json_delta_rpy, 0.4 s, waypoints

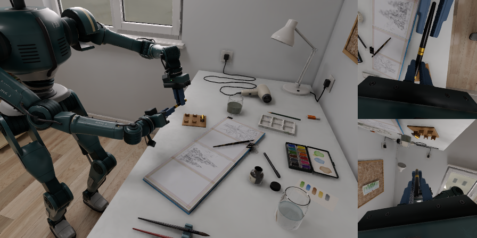R 537 218 899, 3 100 0, -90 3 -43, 19. L 540 301 904, 28 -1 -96, -96 3 -28, 12. Base. Camera 1007 -449 1368, -45 72 -53, 83 55 3

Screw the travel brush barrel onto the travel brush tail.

{"right": {"position": {"x": 0.5, "y": 3.2, "z": -0.1}, "rotation": {"roll": -2.4, "pitch": -55.6, "yaw": 0.9}}, "left": {"position": {"x": -0.4, "y": 1.0, "z": 0.4}, "rotation": {"roll": -0.2, "pitch": -0.2, "yaw": 0.3}, "grip": 0.00}}
